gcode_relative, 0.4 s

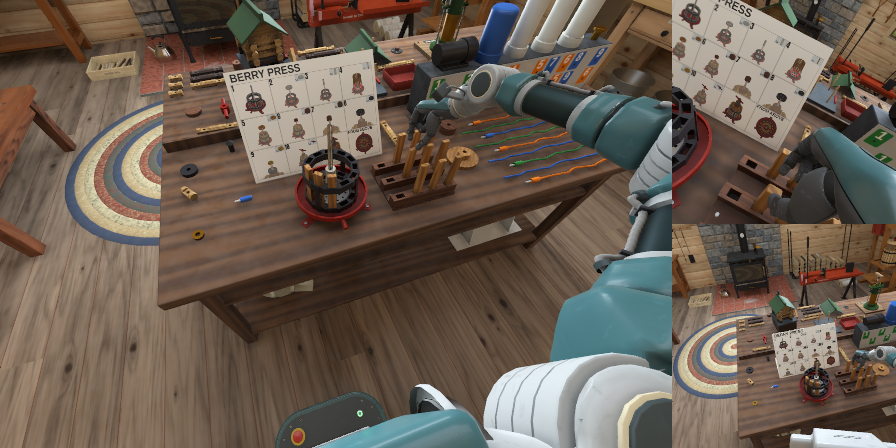R 635 -397 162, -1 25 -97, 100 5 0, 13, tips 15 27 124, 15 67 125, 7 43 74, -10 41 66, -21 39 59. Base. Camera 124 -27 631, 55 -17 -82, -29 -96 0

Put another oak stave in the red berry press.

G91 G1 X-0.8 Y-0.3 Z-6.4 A0.0 B0.0 C0.0 S13.4
